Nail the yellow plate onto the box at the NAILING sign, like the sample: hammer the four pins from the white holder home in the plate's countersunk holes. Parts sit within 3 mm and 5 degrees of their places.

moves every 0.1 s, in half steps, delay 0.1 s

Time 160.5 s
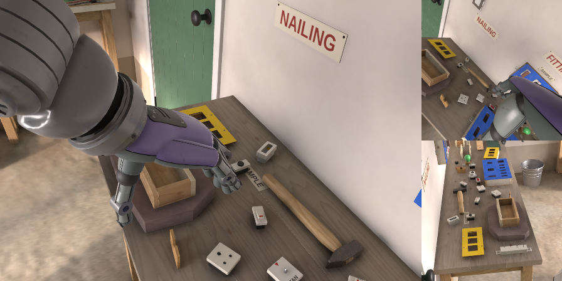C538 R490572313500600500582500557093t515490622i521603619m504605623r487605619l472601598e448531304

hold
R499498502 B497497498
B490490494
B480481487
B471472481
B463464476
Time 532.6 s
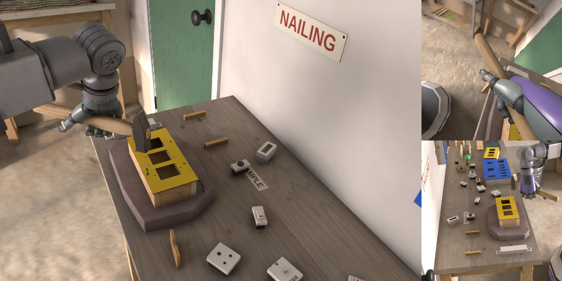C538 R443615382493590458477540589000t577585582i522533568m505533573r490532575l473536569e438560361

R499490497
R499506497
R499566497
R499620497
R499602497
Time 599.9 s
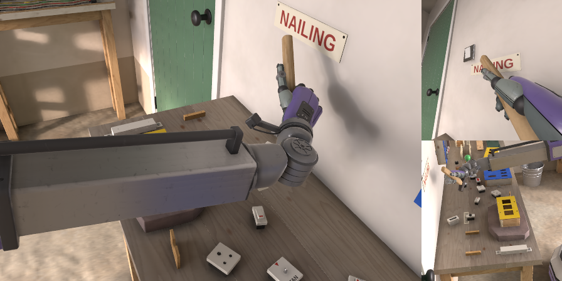C538 R543601413484547587561435546000t576588580i522533571m505530568r488526556l474527548e514593347

R499518497e500520500
R499536497e502538501
R499550497e502552501
R498550499e500552500
R498548499e500548500
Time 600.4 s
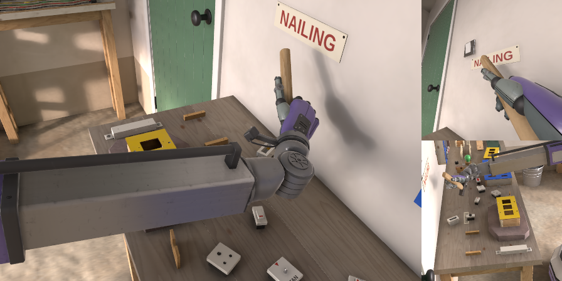C538 R543609413484547587561435546000t576588580i522533571m505530568r488526556l474527548e514600347

R498544499e500546500
R498544496496500499500e501546498
R498544496e501546498
R499542497e501544498
R499532497e502538501
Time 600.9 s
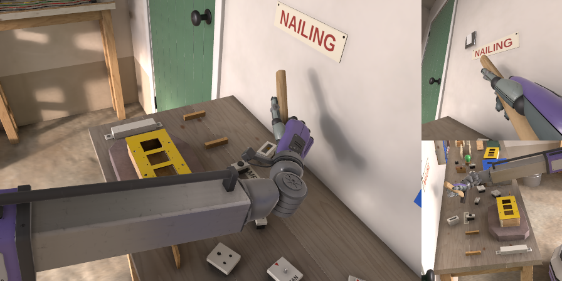C538 R543622413484547587561436547000t576588580i522533571m505530568r488526556l474527548e514612347

R499518497
hold
hold
hold
R498496499
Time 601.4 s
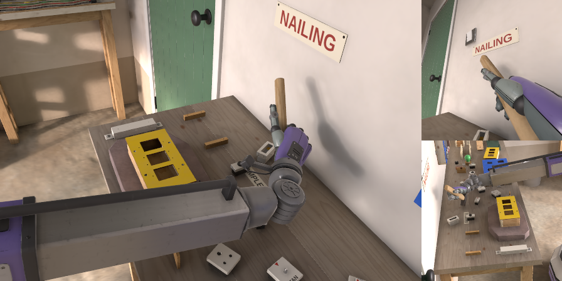C538 R543626413484547586561436547000t576588580i522533571m505530568r488526556l474527548e514617347

hold
R498496499
R499500497
R499504497
R499506497
R498506499
R498506499
